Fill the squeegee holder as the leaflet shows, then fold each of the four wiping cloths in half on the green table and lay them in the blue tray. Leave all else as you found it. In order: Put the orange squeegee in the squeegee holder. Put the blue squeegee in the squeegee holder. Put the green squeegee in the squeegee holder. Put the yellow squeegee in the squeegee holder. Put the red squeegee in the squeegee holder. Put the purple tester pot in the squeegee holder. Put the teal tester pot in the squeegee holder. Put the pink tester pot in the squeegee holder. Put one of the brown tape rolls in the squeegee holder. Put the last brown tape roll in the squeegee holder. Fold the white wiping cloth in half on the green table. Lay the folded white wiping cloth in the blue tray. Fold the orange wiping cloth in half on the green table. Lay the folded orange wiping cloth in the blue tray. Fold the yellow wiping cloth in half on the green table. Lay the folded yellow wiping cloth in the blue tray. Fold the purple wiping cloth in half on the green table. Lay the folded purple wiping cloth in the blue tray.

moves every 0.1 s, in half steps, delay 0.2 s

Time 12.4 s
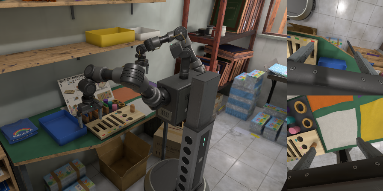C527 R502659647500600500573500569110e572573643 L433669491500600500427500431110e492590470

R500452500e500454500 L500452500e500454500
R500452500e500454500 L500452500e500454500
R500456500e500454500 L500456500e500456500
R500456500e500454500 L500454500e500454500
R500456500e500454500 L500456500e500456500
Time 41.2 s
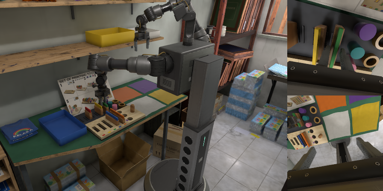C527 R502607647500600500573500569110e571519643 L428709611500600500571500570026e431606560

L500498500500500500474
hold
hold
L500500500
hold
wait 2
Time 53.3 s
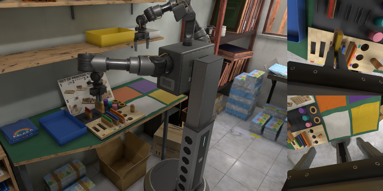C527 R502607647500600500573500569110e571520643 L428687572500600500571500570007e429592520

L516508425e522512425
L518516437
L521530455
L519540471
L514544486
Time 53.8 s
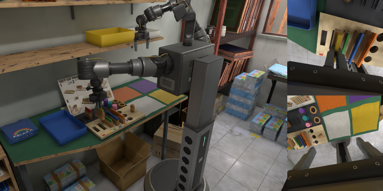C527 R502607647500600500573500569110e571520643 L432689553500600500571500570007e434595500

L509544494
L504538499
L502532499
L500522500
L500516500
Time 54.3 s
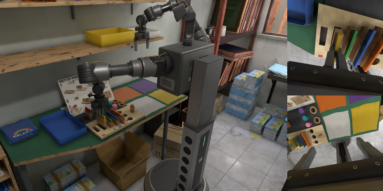C527 R502607647500600500573500569110e571520643 L434699550500600499571500570007e434600498

Le502510495
hold
hold
hold
L502500499
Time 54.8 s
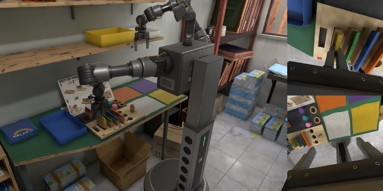C527 R502607647500600500573500569110e571520643 L434702550500600500571500570007e434602499

L501500497
L499502498
L499506498
L500510500
L500510500
L500510500
L500510500
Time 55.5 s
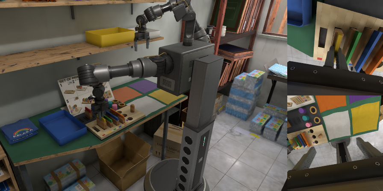C527 R502607647500600500573500569110e571520643 L434704550500600499571500570007e434602499

L502512499
L502512499
L502510499
L500510500
L500510500
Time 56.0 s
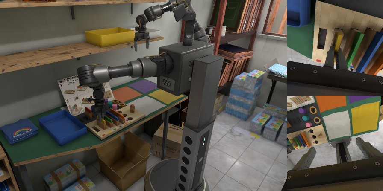C527 R502607647500600500573500569110e571520643 L434707550500600500571501570007e433603500

L500510500
L500510500
hold
L500498500
hold
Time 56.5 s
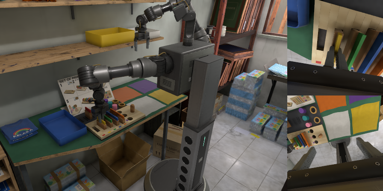C527 R502607647500600500573500569110e571520643 L434709550500600499571500570007e433604500

hold
hold
hold
hold
L503500501500500500519
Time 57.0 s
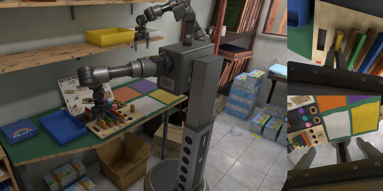C527 R502607647500600500573500569110e571520643 L434709550500600500571500570007e433604500

hold
hold
L500500500
hold
hold
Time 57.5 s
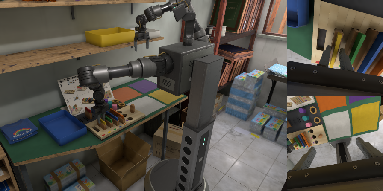C527 R502607647500600500573500569110e571520643 L434709550500600500571500570026e433604500

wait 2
L500490500
L500478500
L500464500
L501456502
L492456512
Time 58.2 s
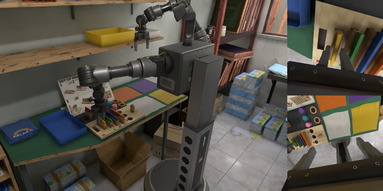C527 R502607647500600500573500569110e571520643 L434706550500600500571500570026e433604500

L478464526500498500500
L461478548
L444490565
L437496574
L434498577e477490584
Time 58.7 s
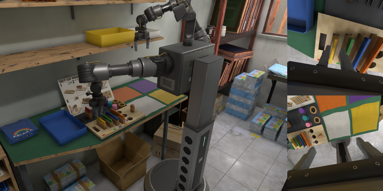C527 R502607647500600500573500569110e571520643 L429698556500600500570500571026e433600501

L436496577e482492586
L436496577e484494586
L438498572e490500583
L443500568e493502580
L451506556e498504572
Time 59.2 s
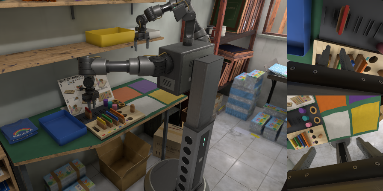C527 R502607647500600500573500569110e571519643 L413697575500600500570500571026e428599522

L464514544e499512558
L476528527e503522540
L490538513e502526523
L496542501e503524512
L500538500
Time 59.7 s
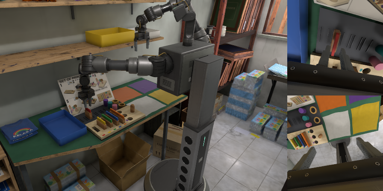C527 R502607647500600500573500569110e571520643 L403701586500600500571500571026e428601539

L500528500
L500520500
L500510500
hold
hold
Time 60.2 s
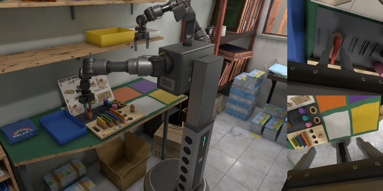C527 R502607647500600500573500569110e571520643 L403709586500600500571500571026e428606541

hold
L500498500500500500474
hold
hold
L502500499
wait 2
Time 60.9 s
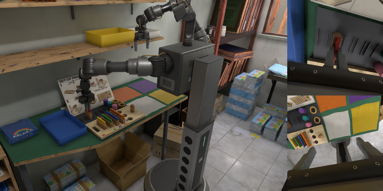C527 R502607647500600500573500569110e571520643 L403709586500600500571500571008e428607541

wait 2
L500494500
L500484500
L500474500
L502466499
L502456499
L504446499
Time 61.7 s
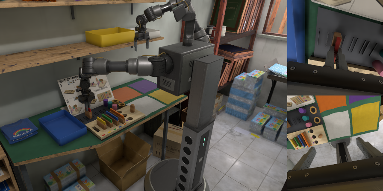C527 R502607647500600500573500569110e571520643 L403707586500600500571500571007e428605540

L513442490
L520440479
L528442468
L531446458
L534464444
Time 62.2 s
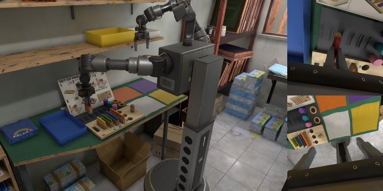C527 R502607647500600500573500569110e571520643 L405694584500600500571500571007e427598534

L535484430
L534498422e512496416
L533500420e516498414
L533500420e519500417
L533500420
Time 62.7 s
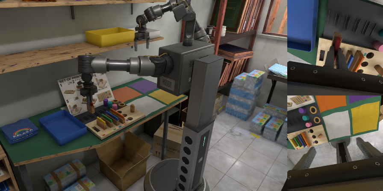C527 R502607647500600500573500569110e571520643 L413686570500600500571500571007e429594517

L532500423
L533502425
L531512436
L530524450
L526536466
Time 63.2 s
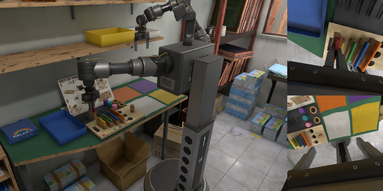C527 R502607647500600500573500569110e571519644 L421687550500600500571500571007e435596496

L518540480
L511542489
L505540496
L502534499
L502528499
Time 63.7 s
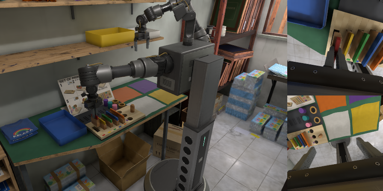C527 R502607647500600500573500569110e571519644 L426695542500600500571500571007e438600490

L500520500
L500516500
hold
hold
hold
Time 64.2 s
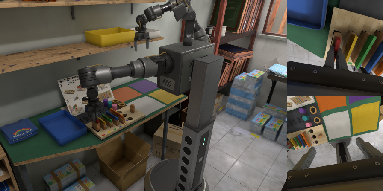C527 R502607647500600500573500569110e571519644 L426702542500600500571500571007e437602491

hold
L502500499
L501502497
L501506497
L500510500
L500512500
L500510500
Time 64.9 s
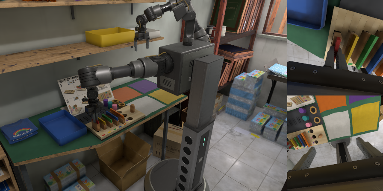C527 R502607647500600500573500569110e571519643 L426703542500600500571500571007e437602491

L502510499
L502512499
L502512499
L502510499
L502510499
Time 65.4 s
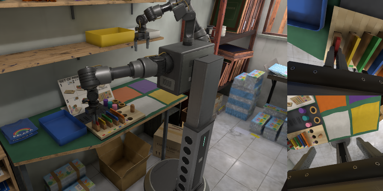C527 R502607647500600500573500569110e571519644 L426706542500600500571500571007e437603492

L502512499500500500500
L500512500
L500510500
L502498499
hold
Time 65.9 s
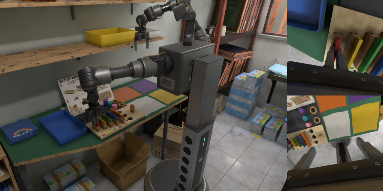C527 R502607647500600500573500569110e571519644 L426708542500600500571500571007e436604493

hold
hold
hold
hold
L500500500499500498540
